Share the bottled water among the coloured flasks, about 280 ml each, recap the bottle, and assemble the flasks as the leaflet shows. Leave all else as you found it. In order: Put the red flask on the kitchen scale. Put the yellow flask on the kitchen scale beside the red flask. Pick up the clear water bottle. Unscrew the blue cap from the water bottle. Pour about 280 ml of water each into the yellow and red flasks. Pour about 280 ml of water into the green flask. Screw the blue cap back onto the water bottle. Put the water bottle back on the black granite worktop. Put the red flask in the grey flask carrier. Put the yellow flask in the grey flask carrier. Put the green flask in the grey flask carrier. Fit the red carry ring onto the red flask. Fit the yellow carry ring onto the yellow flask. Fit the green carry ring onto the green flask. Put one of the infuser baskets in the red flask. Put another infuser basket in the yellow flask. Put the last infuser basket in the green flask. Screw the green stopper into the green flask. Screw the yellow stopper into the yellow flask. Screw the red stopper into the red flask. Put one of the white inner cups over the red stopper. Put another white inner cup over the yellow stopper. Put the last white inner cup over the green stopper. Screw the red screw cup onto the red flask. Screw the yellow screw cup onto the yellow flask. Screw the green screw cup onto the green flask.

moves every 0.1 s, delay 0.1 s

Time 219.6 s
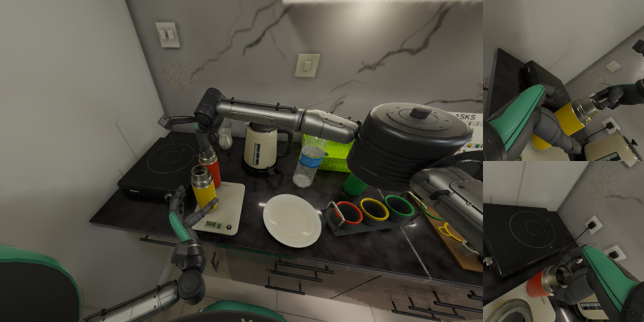C542 R469589361500600500462500592043t515516625i524574625m506575625r490540566l479539560e553535295 L466602324534500594594501466096t515512623i522395624m504394625r487393621l472395602e400594236 E510540

Rt504545483i498481495m500482493
R500499500t504541485i498480495r500500497l501501497
R501498499t504541484i497477494m499479492r500500497
R502496499t504540485i497478494m499479493l501501498e503504500
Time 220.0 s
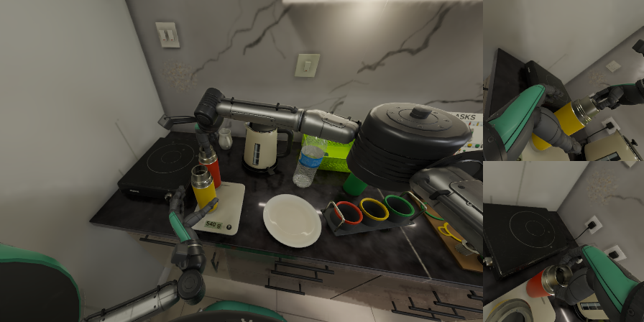C542 R469589361500600500462500592038t515521624i524574625m506575625r490540562l479540556e553535295 L466602324534500594594501466096t515512623i522395624m504394625r487393621l472395602e400594236 E510540

R506494499t504537487i497480495m499481494r500500497l500500498
R510491497500499500500t504533489i498484496m500484495l500500498
R517487494500498500500t503528492i498487497m501488496r500501497l500500498
R524483491500497500500t502524494i499489498m501490497l500501498
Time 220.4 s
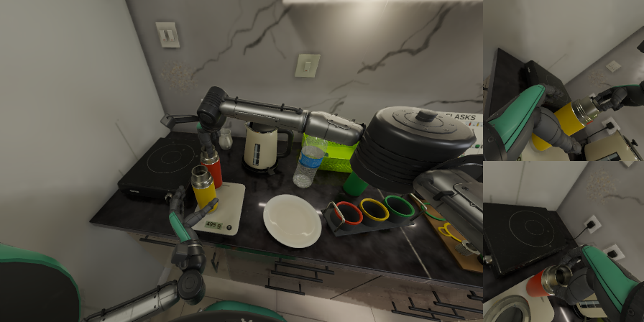C542 R472587360500600500461500592038t515520624i524573625m505574625r490540559l479540554e558536295 L466603324534500594594501466096t515512623i522395624m504394625r487393621l472395602e400594236 E510540

R532482489500497500500t502521495i499491498m501491497r500501498l500501498
R538484487500497500500t502519496r500501498
R544484486500496500500l500501499e546492489
R547483485500495500500t502523495i498488498m500489497r500501499e548493485
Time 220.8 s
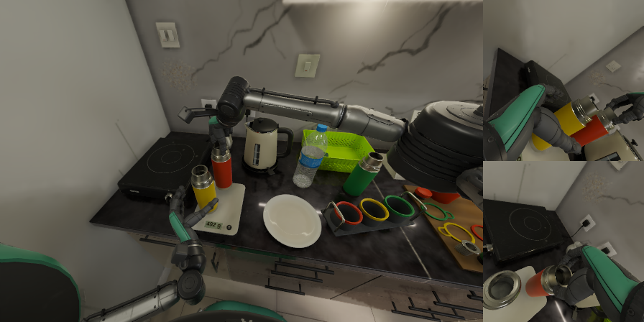C542 R486581355500600501457499590040t515519624i524574625m506575625r490541557l478541551e576533292 L466603324534500594594501466096t515512623i522395624m504394625r487393621l472395602e400594236 E510540

R549483483499495500500t502529492i498486497m499487496r499502499e547493481
R550484483499495500500t503532491i498485497m499485496e545496478
R550484484499495500500e544496474
R550486483499495499500t503530491m500486495e541499472
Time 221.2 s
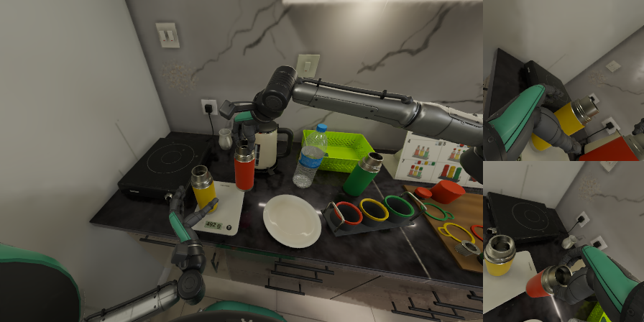C542 R507575349500600501451499587039t515520624i524574625m506574625r490543556l478542551e596532283 L466603324534500594594501466096t515512623i522395624m504394625r487393621l472395602e400594236 E510540

R549484483500495499500t503528492e539499469
R549484484499495500500t502526493i498486497m500487496e536500467
R550483484499495500500t502524493i498487497m500488496e532500466
R550483484499495500500t502523494m500489497e529498464
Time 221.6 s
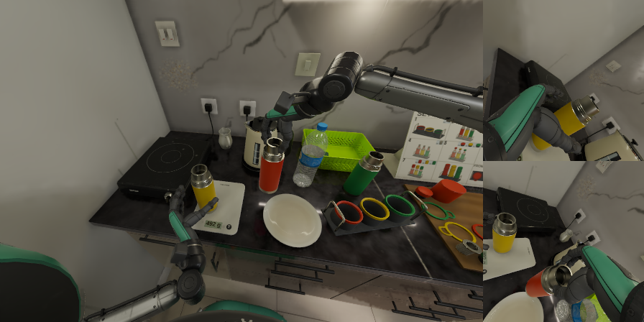C542 R528568342500600501445499583039t515520625i524574625m505574625r490543556l478542551e611531268 L466602324534500594594501466096t515512623i522395624m504394625r487393621l472395602e399594236 E510540

R550485483499496500500i498488498
R550484484500496500500
R550486483500495500500t501523494
R550485484499495500500
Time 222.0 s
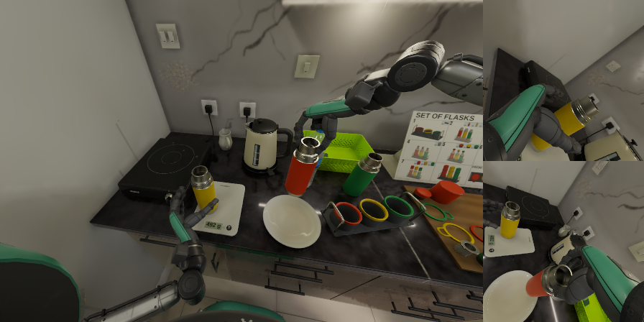C542 R547564336500600501440499580039t516520625i523574625m505574625r490543556l478542551e619533257 L466603324534500594594501466096t515512623i522395624m504394625r487393621l472395602e400594236 E510540

R550487484499495499500
R550491484499495499500
R547497484499495500500
R544504485500496500500
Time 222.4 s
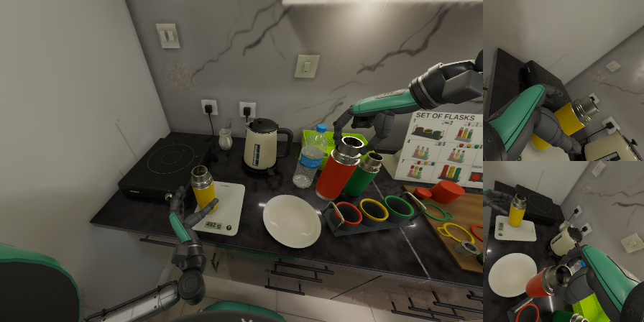C542 R571559328500600500434500575039t515520624i523574626m505575625r490543556l478542551e626534238 L466603324534500594594501466096t515512623i522395624m504394625r487393621l472395602e400594236 E510540

R538512488500497500500t501522494i499488497
R530517490500497500500
R521521493
R514522496499499500500t502524494i499488497
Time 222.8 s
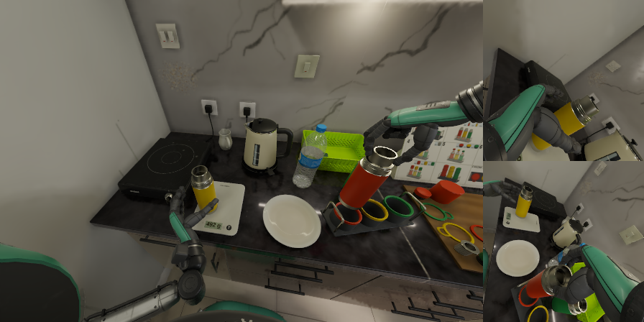C542 R586566323500600501430499572039t515520624i524574625m505574625r490543556l478542551e628536229 L466603324534500594594501466096t515512623i522395624m504394625r487393621l472395602e399594236 E510540

R507519498t502526493i498487497m501488496
R502514499t502527493m501487496
R500509499
R499504499
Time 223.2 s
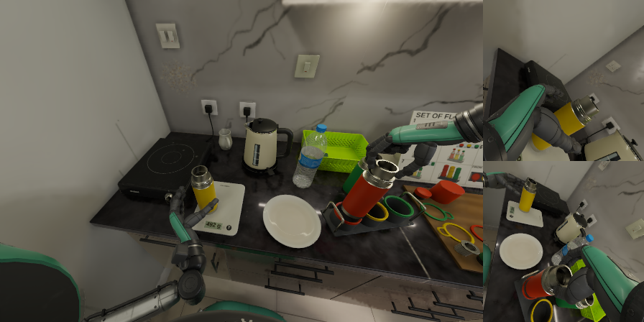C542 R589574323500600500430500571039t515520624i524573625m506574625r490543556l478542551e628537227 L466603324534500594594501466096t515512623i522395624m504394625r487393621l472395602e400594236 E510540

hold
hold
hold
hold
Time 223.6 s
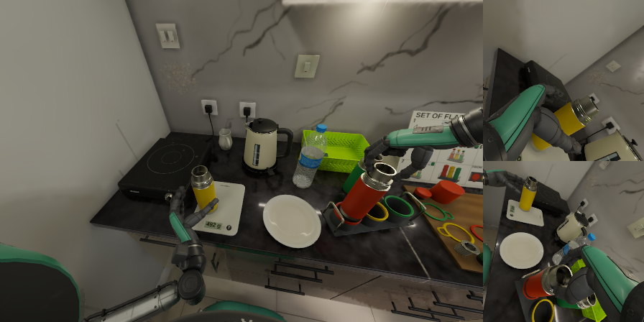C542 R589575322500600500430500571039t514520624i524573625m506574625r490543556l478542551e628537227 L466603324534500594594501466096t515512623i522395624m504394625r487393621l472395602e400594236 E510540

Rt503526493m500488496
R499497500
hold
hold
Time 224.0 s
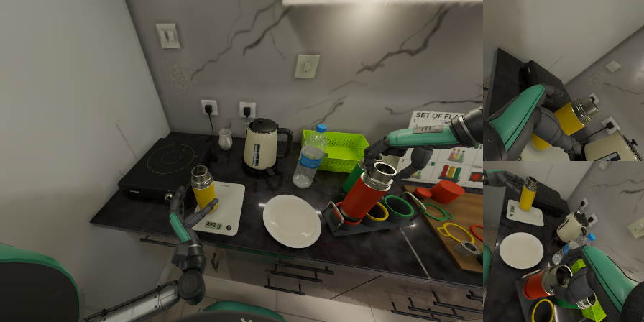C542 R589575323500600500430500571039t515520624i524573625m506574625r490543556l478542551e628537227 L466603324534500594594501466096t515512623i522395624m504394625r487393621l472395602e400594236 E510540

hold
hold
hold
hold
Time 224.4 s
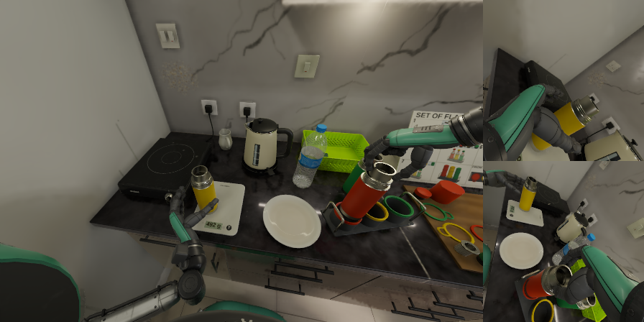C542 R589575323500600500430500571039t515520624i524573625m506574625r490543556l478542551e628537227 L466603324534500594594501466096t515512623i522395624m504394625r487393621l472395602e400594236 E510540

hold
hold
hold
hold
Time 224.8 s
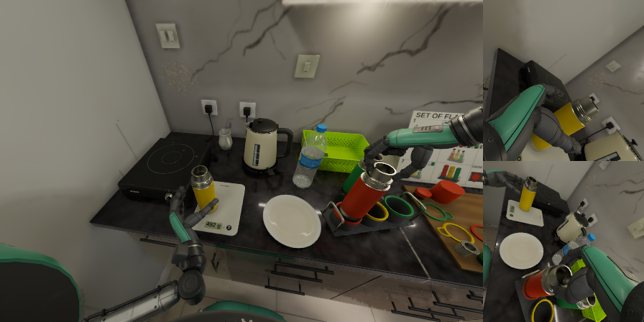C542 R589575323500600500430500571039t515520624i524573625m506574625r490543556l478542551e628537227 L466603324534500594594501466096t515512623i522395624m504394625r487393621l472395602e400594236 E510540

hold
hold
hold
hold
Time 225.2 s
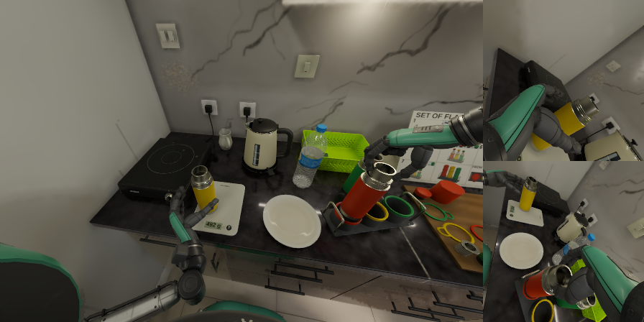C542 R589575323500600500430500571039t515520624i524573625m506574625r490543556l478542551e628537227 L466603324534500594594501466096t515512623i522395624m504394625r487393621l472395602e400594236 E510540

hold
hold
hold
hold
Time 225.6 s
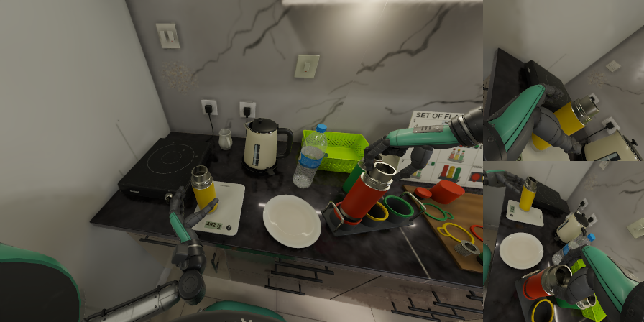C542 R589575323500600500430500571039t515520624i524573625m506574625r490543556l478542551e628537227 L466603324534500594594501466096t515512623i522395624m504394625r487393621l472395602e400594236 E510540

hold
hold
hold
hold
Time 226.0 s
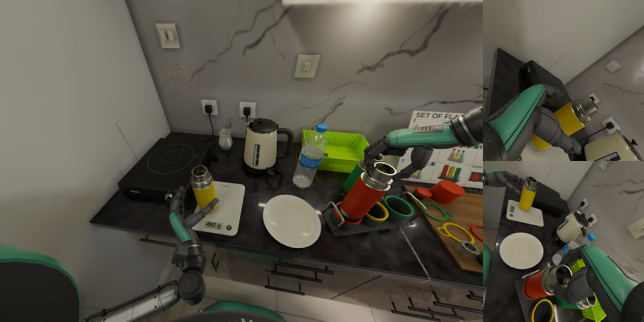C542 R589575323500600500430500571039t515520624i524573625m506574625r490543556l478542551e628537227 L466603324534500594594501466096t515512623i522395624m504394625r487393621l472395602e400594236 E510540

R500499499
R500501500
R500502500501500500500
R500502500
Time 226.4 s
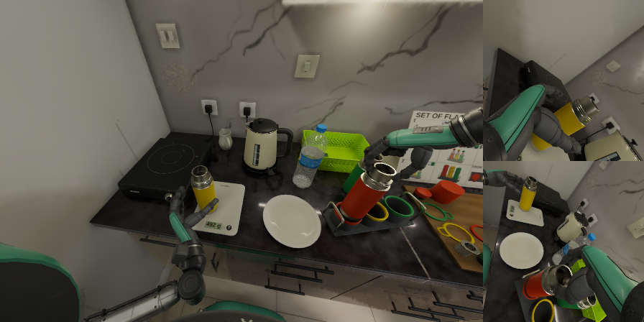C542 R589576323500600500430500571039t515520624i524573625m506574625r490543556l478542551e628537227 L466603324534500594594501466096t515512623i522395624m504394625r487393621l472395602e400594236 E510540

R500502500t504527493m499487496
R499502500
R499504500
R500507500
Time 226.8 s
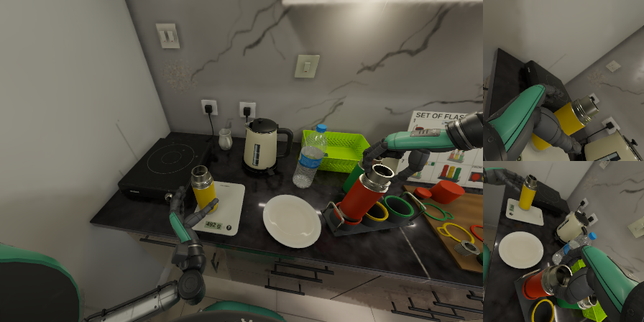C542 R589578323500600500430499571039t516520624i523574625m505574625r490543556l478542551e628538227 L466603324534500594594501466096t515512623i522395624m504394625r487393621l472395602e400594236 E510540

R500509500
R500510499t501526493m501488496
R499514499
R499517500
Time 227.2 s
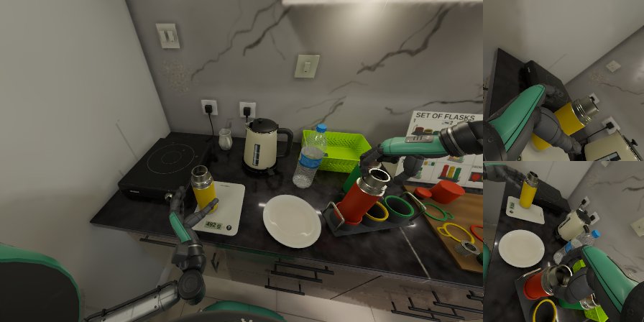C542 R589582323500600501430499571039t516520624i523574625m506574625r490543556l478542551e628539226 L466603324534500594594501466096t515512623i522395624m504394625r487393621l472395602e400594236 E510540

R499517500
R500514500
R500511500
R500507499
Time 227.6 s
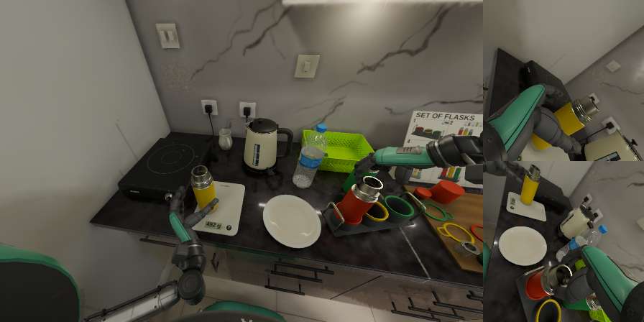C542 R589590323500600500430500571039t516520624i523573625m506574625r490543556l478542551e628540226 L466603324534500594594501466096t515512623i522395624m504394625r487393621l472395602e400594236 E510540

R500503499
hold
hold
hold
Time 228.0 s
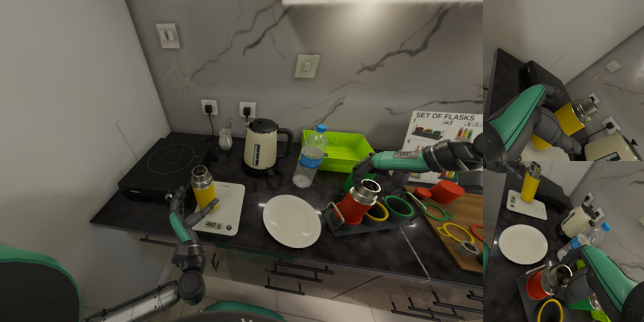C542 R589592323500600501430499571039t516520624i523573625m506574625r490543556l478542551e628540226 L466603324534500594594501466096t515512623i522395624m504394625r487393621l472395602e400594236 E510540

hold
Rt500526493i499487497
hold
hold
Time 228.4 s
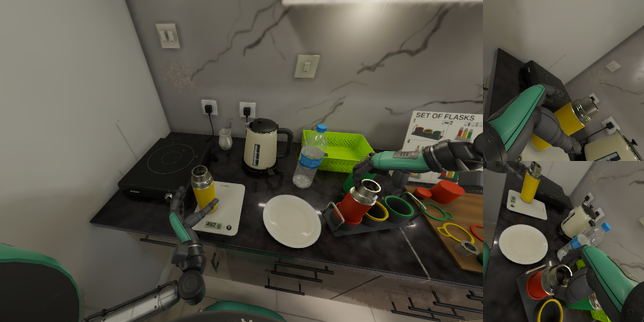C542 R589592323500600501430499571039t515520624i524573625m506574625r490543556l478542551e628540226 L466603324534500594594501466096t515512623i522395624m504394625r487393621l472395602e400594236 E510540

hold
R499499500t501513498i499494499m500494498
Rt501500500i499500500m500499500
Rt500499500i500501500m500501500
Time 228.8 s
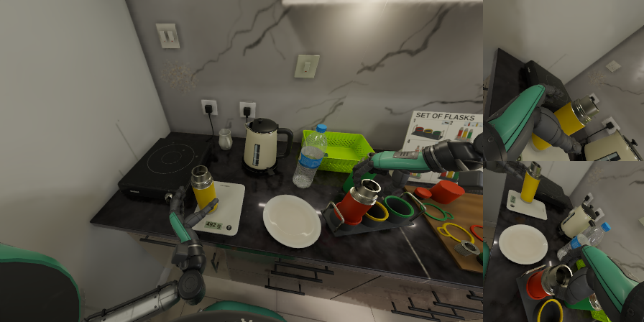C542 R589592323500600501430499571040t514519625i524573625m506574625r490543556l478542551e628540226 L466603324534500594594501466096t515512623i522395624m504394625r487393621l472395602e400594236 E510540

Rt500499500i500502500m500502500
Rt500499500i500503500m500502500
R500498500t500498500i500503500m500503500
R499490500t501492499i500508500m500508500r500499504l501498502
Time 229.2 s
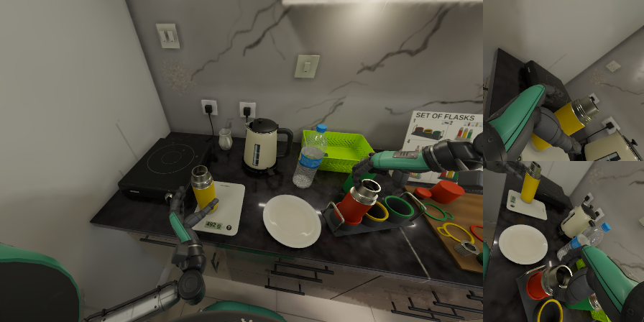C542 R589592323500600501430499571045t514516625i524576625m506576625r490543556l478542551e628540226 L466603324534500594594501466096t515512623i522395624m504394625r487393621l472395602e400594236 E510540

R495481500t501486499i500513500m500513500l500499503
R480475502t501489500i500510500m500510500r500498507l501498506
R464474504t500495500i500506500r500500504l500500504e499496516
R452481505r500501503l500500502e498495522
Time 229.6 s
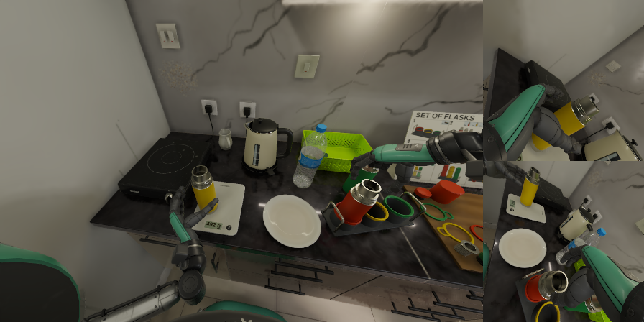C542 R584583324500600501430499571069t515504624i524588625m506588625r490541561l478540555e628539230 L466603324534500594594501466096t515512623i522395624m504394625r487393621l472395602e400594237 E510540

R447489505r500500502l500500502
R445495505r500500502
R445498505500499500500
R445499505r500499501l501500501
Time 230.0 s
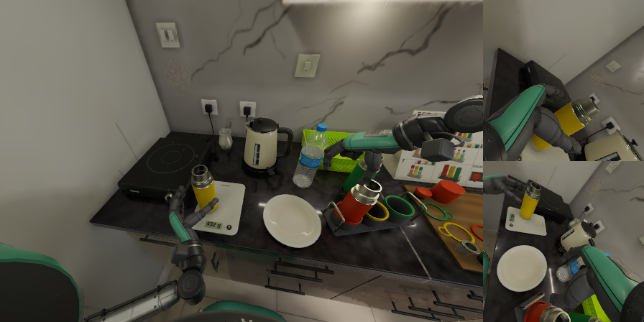C542 R561579326500600500430500571069t515505624i524589625m506589625r490542564l478540558e626538242 L466603324534500594594501466096t515512623i522395624m504394625r487393621l472395602e400594236 E510540

R444500505r500499501e487498537
R444500506l501500501e483497540
R445499506r500499501l500499501e479498541
R445500505e476498540
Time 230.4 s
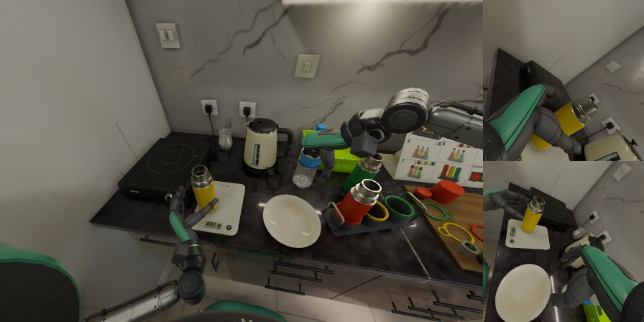C542 R537578328500600500429500570069t515505624i524589625m506589625r490541565l479540559e618537260 L466602324534500594594501466096t515512623i522395624m504394625r487393621l472395602e400594236 E510540

R445498506
R445500505
R445501505
R444500505
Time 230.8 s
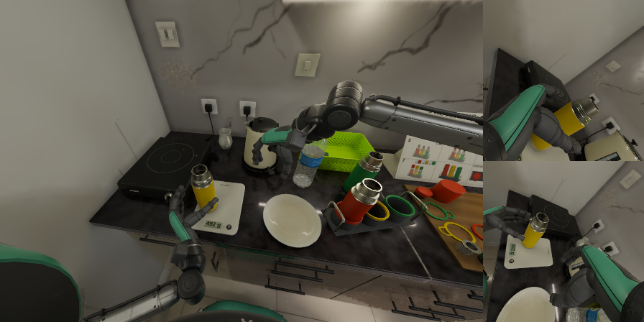C542 R513578330500600500429500570069t515505624i524589625m506589625r490540566l478539560e604536276 L466602324534500594594501466096t515512623i522395624m504394625r487393621l472395602e400594236 E510540

R445500505e458495531
R445499505e455495528
R445499505e455496524
R446501505e452499521
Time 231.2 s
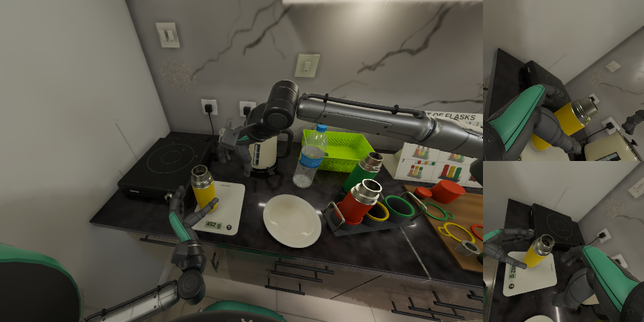C542 R490579332500600500429500570069t515505624i524589625m506589625r490540566l478539560e585534289 L466603324534500594594501466096t515512623i522395624m504394625r487393621l472395602e400594236 E510540

R450500505e454497516
R461499504
R474499503
R488499502
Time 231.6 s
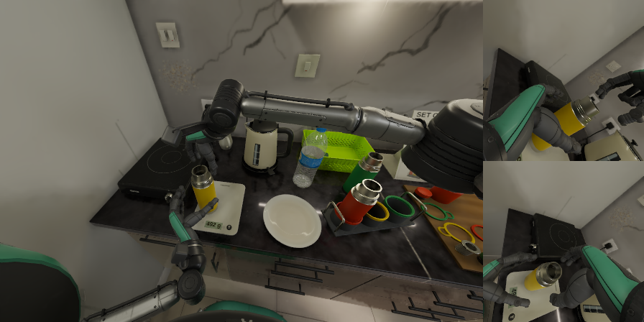C542 R471579334501600500429500570069t515505624i524589625m506589625r490540566l478539560e569534294 L466603324534500594594501466096t515512623i522395624m504394625r487393621l472395602e400594236 E510540

hold
R501500500
hold
hold
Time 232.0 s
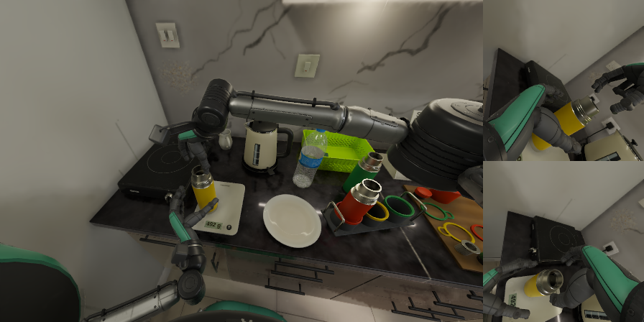C542 R468579334500600501429500570069t515505624i524589625m506589625r490540566l478539560e568534294 L466603324534500594594501466096t515512623i522395624m504394625r487393621l472395602e400594236 E510540

hold
hold
R501500500
hold
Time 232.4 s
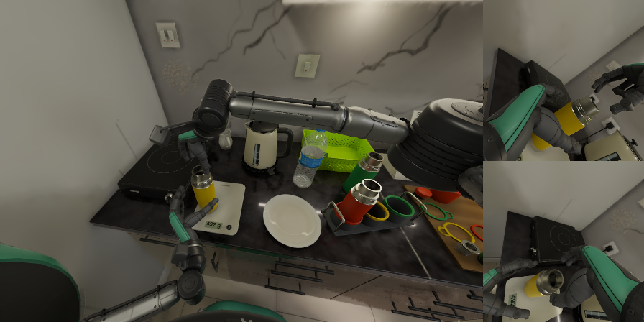C542 R468579334500600501429500570069t515505624i524589625m506589625r490540566l478539560e568534294 L466603324534500594594501466096t515512623i522395624m504394625r487393621l472395602e400594236 E510540

hold
hold
hold
hold
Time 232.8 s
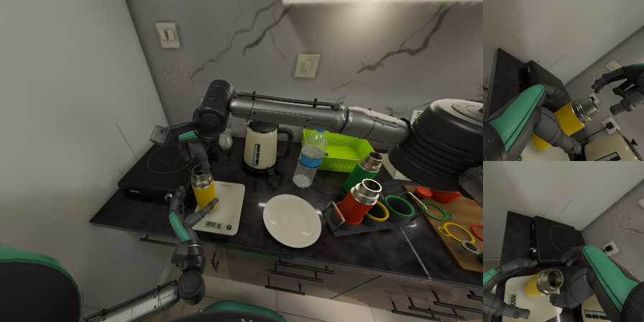C542 R469579335500600501429500570069t515505624i524589625m506589625r490540566l478539560e568534294 L466603324534500594594501466096t515512623i522395624m504394625r487393621l472395602e400594236 E510540

hold
hold
hold
hold
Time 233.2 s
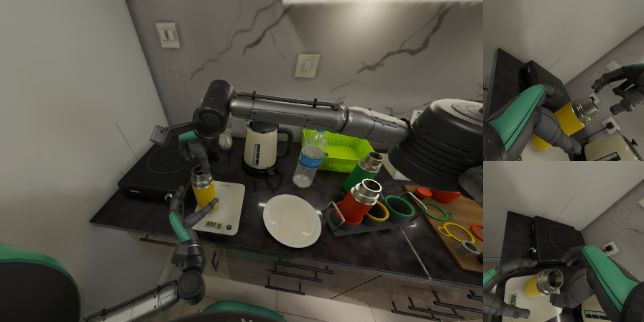C542 R469579335500600501429500570069t515505624i524589625m506589625r490540566l478539560e568534294 L466603324534500594594501466096t515512623i522395624m504394625r487393621l472395602e400594236 E510540

hold
hold
hold
hold
